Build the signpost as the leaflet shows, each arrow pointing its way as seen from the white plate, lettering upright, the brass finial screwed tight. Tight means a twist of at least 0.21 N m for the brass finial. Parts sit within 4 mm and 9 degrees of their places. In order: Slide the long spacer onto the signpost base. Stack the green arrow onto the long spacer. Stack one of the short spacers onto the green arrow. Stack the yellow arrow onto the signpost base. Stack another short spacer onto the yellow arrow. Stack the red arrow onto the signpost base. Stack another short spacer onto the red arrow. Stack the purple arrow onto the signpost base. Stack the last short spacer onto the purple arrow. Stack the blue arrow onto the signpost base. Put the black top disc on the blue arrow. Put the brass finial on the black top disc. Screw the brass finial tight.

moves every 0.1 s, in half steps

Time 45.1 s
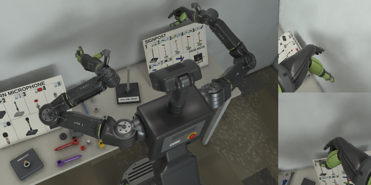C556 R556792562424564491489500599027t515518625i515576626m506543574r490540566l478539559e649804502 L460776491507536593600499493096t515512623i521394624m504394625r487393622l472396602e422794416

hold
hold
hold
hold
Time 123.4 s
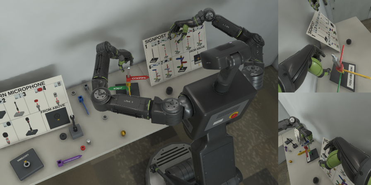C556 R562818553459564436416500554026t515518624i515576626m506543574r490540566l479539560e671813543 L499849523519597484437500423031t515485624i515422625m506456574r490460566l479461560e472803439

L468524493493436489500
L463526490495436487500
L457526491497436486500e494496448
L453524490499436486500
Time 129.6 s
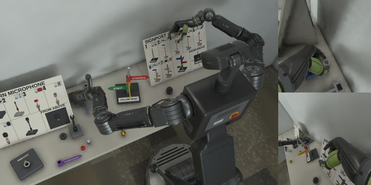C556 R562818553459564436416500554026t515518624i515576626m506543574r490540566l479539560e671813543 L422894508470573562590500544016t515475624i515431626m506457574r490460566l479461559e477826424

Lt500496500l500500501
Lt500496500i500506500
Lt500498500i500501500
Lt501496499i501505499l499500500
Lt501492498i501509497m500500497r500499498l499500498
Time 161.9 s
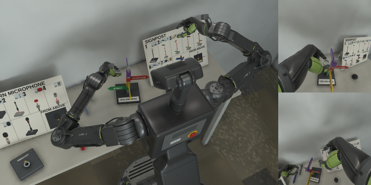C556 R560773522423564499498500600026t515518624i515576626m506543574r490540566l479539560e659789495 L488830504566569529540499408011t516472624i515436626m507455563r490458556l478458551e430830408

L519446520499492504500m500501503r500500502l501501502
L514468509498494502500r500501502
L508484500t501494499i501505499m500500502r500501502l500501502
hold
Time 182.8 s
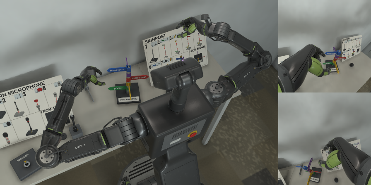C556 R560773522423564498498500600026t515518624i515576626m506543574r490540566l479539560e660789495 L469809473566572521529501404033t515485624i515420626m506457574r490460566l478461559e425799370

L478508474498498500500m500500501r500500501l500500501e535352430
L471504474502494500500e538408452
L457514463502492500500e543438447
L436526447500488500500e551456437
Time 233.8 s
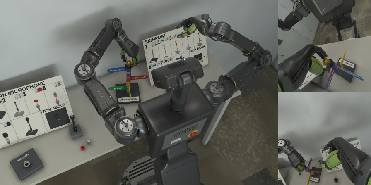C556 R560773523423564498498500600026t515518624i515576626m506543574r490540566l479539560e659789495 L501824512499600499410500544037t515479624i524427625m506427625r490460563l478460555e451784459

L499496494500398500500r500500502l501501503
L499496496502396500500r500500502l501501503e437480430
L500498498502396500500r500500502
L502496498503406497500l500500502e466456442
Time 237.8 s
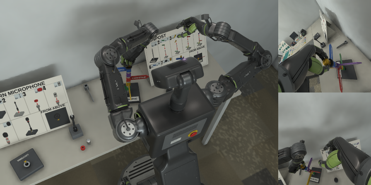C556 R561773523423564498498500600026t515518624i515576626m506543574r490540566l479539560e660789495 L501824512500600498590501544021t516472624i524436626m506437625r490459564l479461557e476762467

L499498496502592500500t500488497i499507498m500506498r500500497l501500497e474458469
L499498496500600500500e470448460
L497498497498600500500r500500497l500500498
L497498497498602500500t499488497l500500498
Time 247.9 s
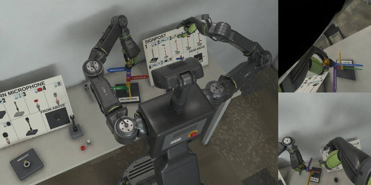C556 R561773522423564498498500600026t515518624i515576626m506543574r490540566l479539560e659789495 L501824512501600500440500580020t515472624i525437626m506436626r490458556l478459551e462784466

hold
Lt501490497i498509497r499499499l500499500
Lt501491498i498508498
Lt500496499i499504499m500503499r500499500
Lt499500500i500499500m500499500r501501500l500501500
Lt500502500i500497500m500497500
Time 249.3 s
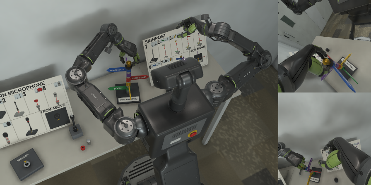C556 R560773522423564498498500600026t515518624i515576626m506543574r490540566l479539560e659789495 L501824512499600499400499508037t515479624i524427625m506427625r490460564l478460557e443783452

L499498496500398500500l500500502
L501498496502402498500e463454439
L502498498502412498500e483434451
L500496498502418500500
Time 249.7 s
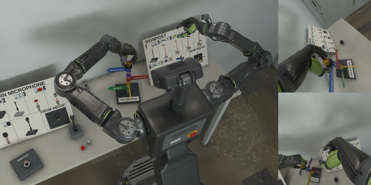C556 R560772522423564498498500600026t515518624i515576626m506543574r490540566l479539560e660789495 L501824511499600499421499439037t515479624i524427625m506427626r490460566l478460559e435773440

L499498496502422500500
L499498496502426498500
L499498496500426500500e533436499
L499498496500422500500e536454512
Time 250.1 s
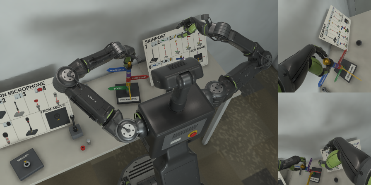C556 R560773522423564498498500600026t515518624i515576626m506543574r490540566l479539560e660789495 L501824511500600499467499406037t515479624i524427625m506427625r490460566l478460559e439758436

L502498498500420500500e529486528
L502498498500412500500
L500498498500402500500
L500496498500396500500
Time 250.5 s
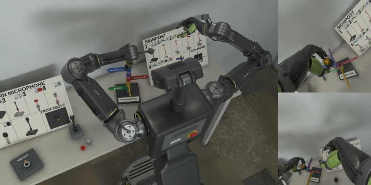C556 R560772522423564498498500600026t515518624i515576626m506543574r490540566l479539560e660789495 L501824511500600499532499405037t515479624i524427625m506427625r490460566l478460559e449753444

L500498498500396500500e587474556
L499498496500398500500
L499498496498398500500
L501500496498396500500e579508550
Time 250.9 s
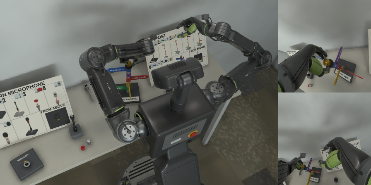C556 R561773522423564498498500600026t515518624i515576626m506543574r490540566l479539560e659789495 L501824512501600499590499456037t515479624i524427625m506427625r490460566l478460559e466750455

L501500496498396500500
L502498498500398500500e536560551
L501498496500400500500e514584552
L497500495498416498500e520552532
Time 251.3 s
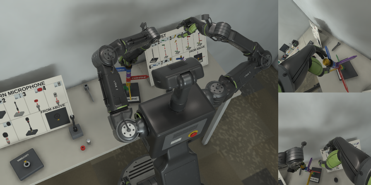C556 R561773522423564499498500600026t515518624i515576626m506543574r490540566l479539560e659789495 L501823512500600500595500532037t515479624i524427625m506427626r490460566l478460559e475761466

L497500497498438500500e528514514
L501498496500464500500
hold
hold
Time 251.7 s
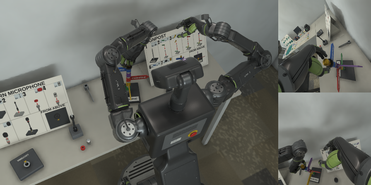C556 R561772522423564499498500600026t515518624i515576626m506543574r490540566l479539560e659789495 L501824512500600499580501560037t515479624i524427625m506427625r490460566l478460559e479763467

hold
hold
hold
Lt500496500i500505500m500505500
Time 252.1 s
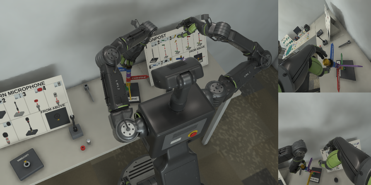C556 R560773522423564498498500600026t515518624i515576626m506543574r490540566l479539560e659789495 L501824512500600499581501559037t515479624i524427625m506427625r490460566l478460559e479763468

L497498497
Lt500496500i500505500m500506500
Lt500496500i500505500m500506500
Li500505500m500505500
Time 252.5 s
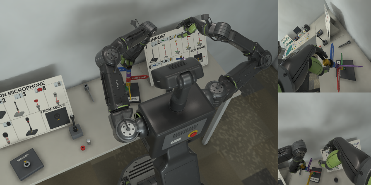C556 R560773522423564498498500600026t515518624i515576626m506543574r490540566l479539560e659789495 L501824512500600499581500559026t515475624i524433625m506434626r490460566l478460559e478763467

L500498498500502500500t500501500i500505500m500506500
Li500505500m500501500
L499498496500504500500t500499500i500501500m500502499
L499498496500520500500t501491499i499504499m500505498r500500499
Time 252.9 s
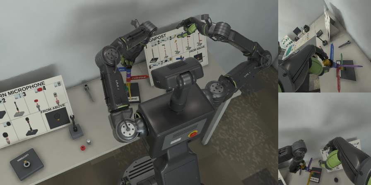C556 R560772522423564498498500600026t515518624i515576626m506543574r490540566l479539560e659789495 L501824512500600498582501558024t515476624i524438626m506437626r490460566l478460559e478763467

L500498498500542500500t501484497i498506498m500507497r500500497l501500498e483504496
L500498498502570500500t501486497
L499498496502592500500t500488497r500500497l501499497e472458469
L499498496500600500500t500487496i499507497m500507497r500500497e468448460
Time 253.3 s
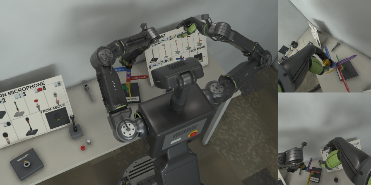C556 R560773522423564498498500600026t515518624i515576626m506543574r490540566l479539560e659789495 L501824512500600499599500511021t516473624i523437626m506437625r490460563l479460557e473758463

L499498496500600500500t500485496i499508497m500508497l501500498
L499498496500602500500t500484495i499509497r500500497l500500498
L499498496500602500500t499483495i499510497m499509496l500500498
L497498495500600500500r500499497l500500498
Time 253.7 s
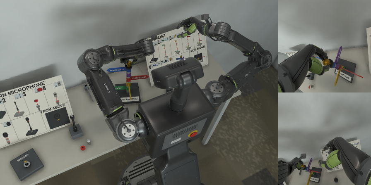C556 R560773522423564498498500600026t515518624i515576626m506543574r490540566l479539560e659789495 L501824512500600499578499437020t516472624i524437625m506437625r490460559l479460554e459755454

L497498495500600498500l500499498
L497498495500602498500
L497498495500600500500r500499498l500499498e430538446
L497498495500594500500
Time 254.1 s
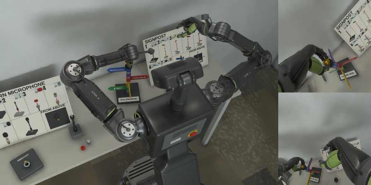C556 R560773523423564498498500600026t515518624i515576626m506543574r490540566l479539560e659789495 L501824512499600499511499401020t516472624i524437625m505438625r490459557l478459552e442762443

L497498495500588498500
L497498497500584498500r499498499
L495498497500580498500
L495498497500578498500
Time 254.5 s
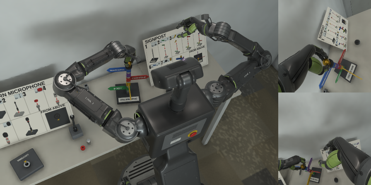C556 R560772522423564498498500600026t515518624i515576626m506543574r490540566l479539560e659789495 L501824512499600499448499415020t516472624i524437625m505437625r490457556l478458551e435772438

L495498497498580498500e495574522
L495498497498586498500
L495498497498592498500
L495498497498600498500
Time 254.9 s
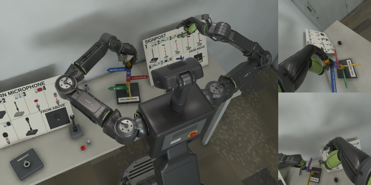C556 R561773522423564498498500600026t515518624i515576626m506543574r490540566l479539560e659789495 L501824512499600500407499464020t516472624i524437626m505437625r489457556l478458551e436785445

L495498497498602498500t498485495
L495498497498602498500e568508571
L495498497498602500500
L495498497498604500500e587488568
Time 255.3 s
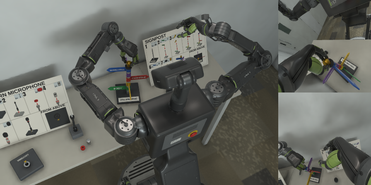C556 R561772522423564498498500600026t515518624i515576626m506543574r490540566l479539560e660789495 L501824512500600501409500540020t515471624i524436626m505437625r489457556l478458551e450788459

L497498497498586500500e575476550
L497498497498564502500e559470534
L495498497498540502500
hold
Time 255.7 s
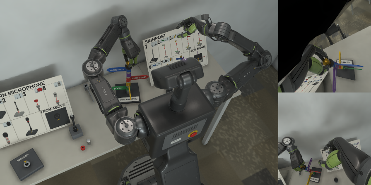C556 R561773522423564498498500600026t515518624i515576626m506543574r490540566l479539560e659789495 L501824512500600500440500580019t515471624i524437626m505437625r489457556l478458551e462784466

L497498497498502500500
hold
Lt499487496i498510497m501508497
Lt499494499i499505499m501504499
Lt500501500i500499500m500499500
Lt500502500i500497500m499497500
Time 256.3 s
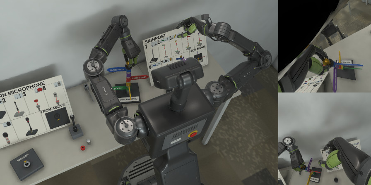C556 R561772522423564498498500600026t515518624i515576626m506543574r490540566l479539560e659789495 L501824512500600500441500581021t515472624i525436626m506437626r489457556l478458551e462784467

L495498497498498500500t500504500i500496500m499496500
L497498497498484500500t500507500i500492500m500492500r500501502l500501501
L499498496500462500500t500505500i499493499m501492499r500502506l501502505
L499498496502436500500i499496500m501495500r500501504l500501504e448500469
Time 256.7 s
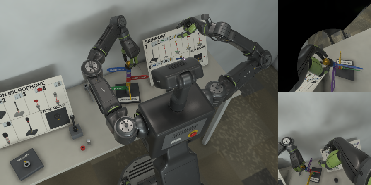C556 R560773523423564498498500600026t515518624i515576626m506543574r490540566l479539560e659789495 L501824512499600499430500571035t515478624i524428626m505428625r490458558l478460553e459784465

L499498494500414500500m501499500r501503504l500501503
L497496495500400498500r501502504l501502503e422494438
L497498497502396498500i500501500l501501503
L499496496502396500500r500500502
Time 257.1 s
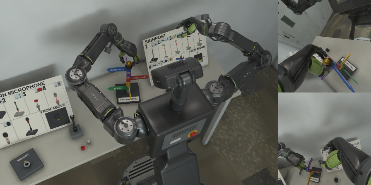C556 R560772522423564498498500600026t515518624i515576626m506543574r490540566l479539560e660789495 L501824512499600499400499508037t515479624i524427626m506427625r491461564l479462557e443783452

L501498496500398498500r500500502l500500502e450470434
L502496498502412498500
L500496498502434498500r500499501l500500501
L499498496502462498500r499499501
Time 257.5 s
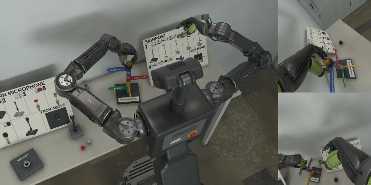C556 R561772522423564498498500600026t515518624i515576626m506543574r490540566l479539560e660789495 L501824512500600499416499446037t515479624i524428626m506427625r491460565l478462559e435776441

hold
L500498498500498500500
L500498498
Lt500499501i500504500m500502500
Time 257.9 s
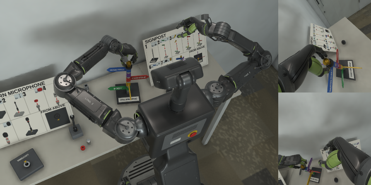C556 R560773523423564498498500600026t515518624i515576626m506543574r490540566l479539560e660789495 L501824512500600499419499441037t515479624i524428626m506427625r490460566l478461559e435775440

Lt500496501i500506500m500505500
Li500506500
L500498498t500495500i500506500m500505500
Lt500494500i500506500m500505500
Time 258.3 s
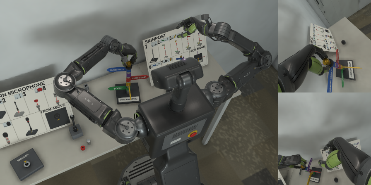C556 R560772522423564498498500600026t515518624i515576626m506543574r490540566l479539560e660789495 L501824512500600499419499441027t515475625i524434626m506432625r490460566l478461559e435775440

Lt500494500i500501500m500505500
Lt500497500i500500499m500505500
L499500496500502500500t500497499i499505499m500501500
Lt501490497i499509498m500504498r500500499l501499499
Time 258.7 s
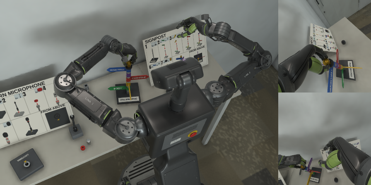C556 R560773522423564498498500600026t515518624i515576626m506543574r490540566l479539560e660789495 L501824512500600499419499441022t515473625i524435626m506436626r490460566l478461559e435775440

L499498496500514500500t501485496i499511498m500506497r500500497l501499497
L497498497500532500500t501485496
L497498497500554500500r500500497l501500497e515524529
L499498496500576500500t500485495i498511496m500506497r500500497
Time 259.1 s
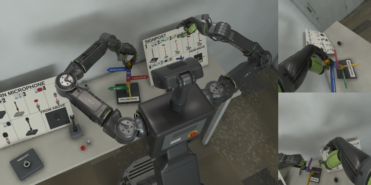C556 R560773522423564498498500600026t515518624i515576626m506543574r490540566l479539560e660789495 L501824512500600499407500462020t517471625i525436626m506436625r490460563l479460556e436779444

L499498496500588500500t499484495m500507497l500500498
L499498496500592500500r500500497l500500498e553522562
L499498496500592500500t498482494i497512496m500508497l500500498
L499498496500592502500r500499497l500499498e571504560
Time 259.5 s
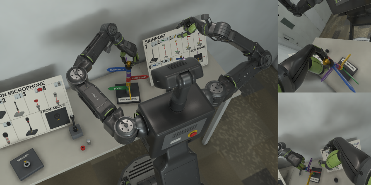C556 R560773523423564498498500600026t515518624i515576626m506543574r490540566l479539560e660789495 L501824512500600499404501529020t517471624i525436626m506436625r490460560l479460554e447784457

L499498496500578500500l500499498
L497498497500560500500r500499498
L497498497500536502500r500499498l500499499
hold
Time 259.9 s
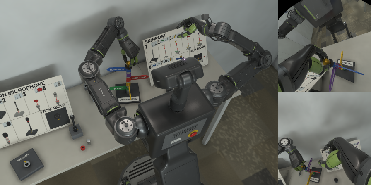C556 R561773523423564498498500600026t515518624i515576626m506543574r490540566l479539560e659789495 L501824512500600499427501568020t518471624i524436626m506437625r490459557l478459552e458785464

hold
L497498495500492500500t496482494r500498499e495492495
L497498497500484500500
L499498496502478500500
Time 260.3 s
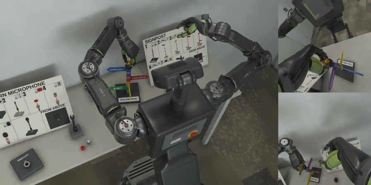C556 R560773522423564498498500600026t515518624i515576626m506543574r490540566l479539560e659789495 L501824512500600499423501564020t517471624i524436626m506436625r490457556l478459551e457784463

L499498496502476500500
L499498496500476500500
L500498498500478500500
L500498498500484500500
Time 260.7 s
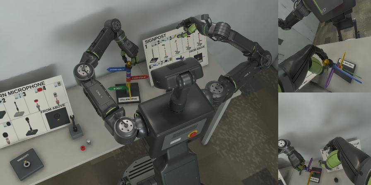C556 R560772522423564498498500600026t515518624i515576626m506543574r490540566l479539560e659789495 L501824511500600499413500550020t513471624i524438625m506436625r490457556l478459551e452784460

L500498498500490500500i499510497
L500498500502494500500
L500498500502494500500
L500498498500494500500
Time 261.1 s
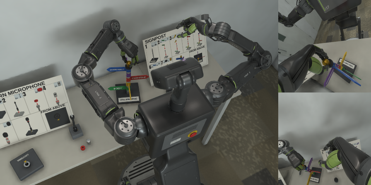C556 R560772522423564498498500600026t515518624i515576626m506543574r490540566l479539560e660789495 L501824511500600499410500544019t512471624i525438625m506435625r490457556l478459551e451784459

L500498498500494500500t503482494m500510496
L500498498500494500500
L500498498502494500500
L500498498502494500500
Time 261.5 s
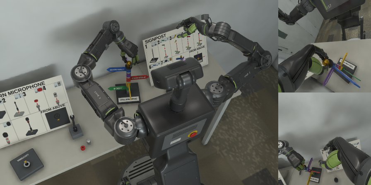C556 R560773522423564498498500600026t515518624i515576626m506543574r490540566l479539560e660789495 L501824511500600499408500540019t512471624i525439625m507435625r490457556l478459551e450785459

L498498498500492500500t505481495
L498498500500492500500
L500498500500494500500
L500498498500494500500
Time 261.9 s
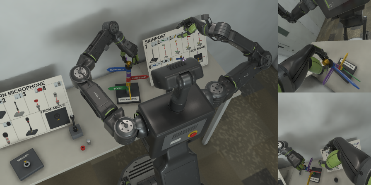C556 R560772522423564498498500600026t515518624i515576626m506543574r490540566l479539560e660789495 L501824511500600499407500536019t512471624i525439625m507435625r490457556l478459551e449785458

L498498498500494500500
L498498500502492500500t507481494i497509497
L500498498502492500500
L500498498500494500500
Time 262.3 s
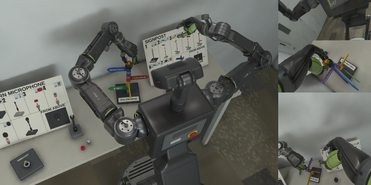C556 R560772522423564498498500600026t515518624i515576626m506543574r490540566l479539560e660789495 L501824511500600499405500531019t512471624i525438625m507435625r490457556l478459551e447785457

L500498500500494500500
L500498498500492500500t508481494m499511496e494492493
L498498498502492500500
L498498498500494500500
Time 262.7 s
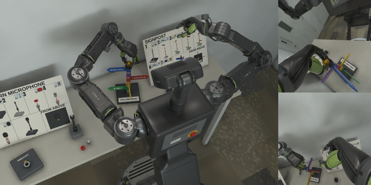C556 R560772522423564498498500600026t515518624i515576626m506543574r490540566l479539560e660789495 L501824511500600499404500527019t514471624i525438626m507435625r490457556l478459551e447784456

L498498498500494500500
L500498498500492500500
L500498498500492502500
L498498498502494502500
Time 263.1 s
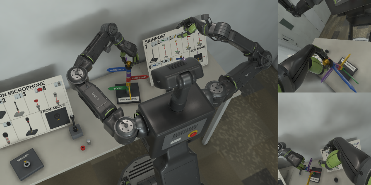C556 R560773522423564498498500600026t515518624i515576626m506543574r490540566l479539560e660789495 L501824511500600499403500522019t514471624i525438626m507435625r490457556l478459551e446784455

L498498498502492500500
L498498498500492500500
L498498498500494500500
L498498498500494500500
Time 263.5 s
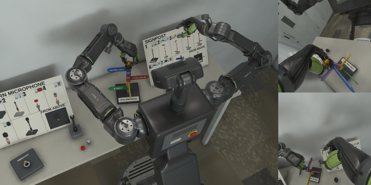C556 R560772522423564498498500600026t515518624i515576626m506543574r490540566l479539560e660789495 L501824511500600499402500518020t515471624i525438626m507435625r490457556l478459551e445783454

L498498498500492500500
L498498498500492500500
L498498498502494500500
L498498498502494500500
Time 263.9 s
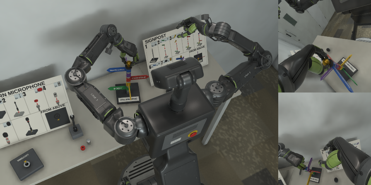C556 R560773522423564498498500600026t515518624i515576626m506543574r490540566l479539560e660789495 L501824511500600499401500513020t515471624i525438626m507435625r490457556l478459551e444783453

L498498498500492500500
L498498498500492500500
L498498498500494500500
L498498498500494500500
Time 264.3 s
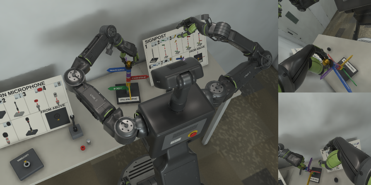C556 R560772522423564498498500600026t515518624i515576626m506543574r490540566l479539560e660789495 L501824511500600499400500509020t515471624i525438626m507436625r490457556l478459551e443783452

L498498498500492500500t507481494i497511497m499510496
hold
hold
Lt503486496i498509497m500508497
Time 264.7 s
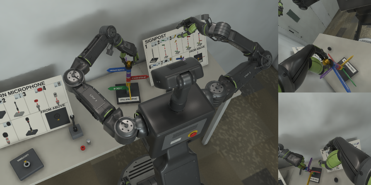C556 R560772522423564498498500600026t515518624i515576626m506543574r490540566l479539560e660789495 L501824512500600499400500505020t517471624i524437626m506436625r490457556l478459551e442783452

Lt500495499i499503499m500502499
L497498497502498500500t499501500i500499500m500499500
L498498498500496500500t499503500i500497500m500497500
L498498500492484500500t500505500i500495500m500495500
